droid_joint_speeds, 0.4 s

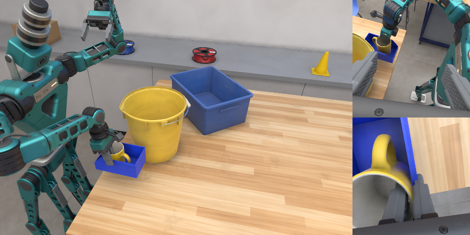R joints 104 44 -103 117 -93 80 76, 426 -151 129, 18 -1 -98, -4 -100 0, 12. L joints 95 59 -26 112 -41 91 -1, 265 170 496, 10 -84 -54, -99 -12 0, 94. Torso joints 260. Camera 829 -829 871, -17 80 -58, 98 22 1

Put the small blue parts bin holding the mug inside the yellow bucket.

[0.38, 0.01, 0.29, -0.09, 0.48, 0.41, -0.03, 1.00, -0.02, 0.01, 0.01, 0.02, 0.00, -0.01, -0.01, 0.00, 0.005]
